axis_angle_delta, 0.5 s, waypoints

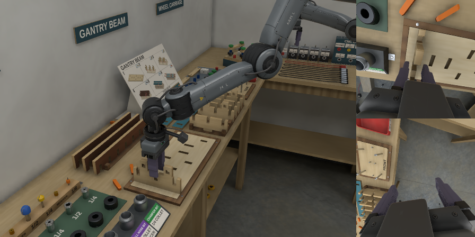R 534 -197 1125, 0 0 -100, -43 -90 0, 94. L 90 726 928, -1 0 -100, 63 -77 -1, 32. Base. Camera -703 1037 1551, 80 -39 -46, -44 -90 -1

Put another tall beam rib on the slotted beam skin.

right position: 0.0 0.0 0.0
left position: 5.8 -8.5 5.0; rotation: -0.84 -0.35 -0.41 0.4; gripper: 3.3
base: 0.0 0.0 0.0
